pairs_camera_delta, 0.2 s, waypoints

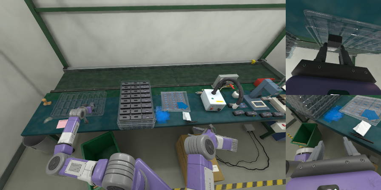R 354 266 849, -60 -4 80, 68 -55 48, 62. L -447 104 1009, -5 -11 99, -100 6 -4, 39. Camera 908, 0 -66 -75

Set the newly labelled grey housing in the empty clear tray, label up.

R: position x=+0 y=+0 z=+0 | L: position x=+1 y=+7 z=+11 rotation rx=+0.1 ry=+0.0 rz=+0.0 grip=-6
